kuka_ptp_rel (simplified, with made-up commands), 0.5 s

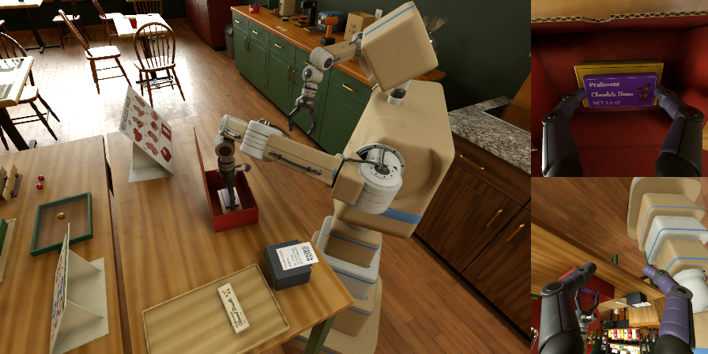R joints 120 62 -119 122 -58 22 -26, 334 -263 175, 0 43 -90, -100 0 0, 66, tips 0 -42 146, 0 41 146. L joints 96 -5 -126 49 -65 27 100, 490 126 60, -1 0 -100, -65 76 1, 94, tips 0 57 146, 0 -54 147. Torso joints 501. Base. Camera 89 780 825, 27 -70 -66, -93 -38 2

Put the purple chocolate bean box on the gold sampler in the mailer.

R: PTP_REL {A1 -0.04, A2 -0.10, A3 0.00, A4 -0.12, A5 0.02, A6 0.04, A7 -0.01}
L: PTP_REL {A1 -0.73, A2 -0.26, A3 -0.40, A4 -0.84, A5 0.42, A6 0.01, A7 -0.26}
L: GRIP(96.3)
L: SET_thumb({thumb_x 0.0, thumb_y 17.9, thumb_z -0.6})
L: SET_index({index_x 0.0, index_y -25.0, index_z 0.8})
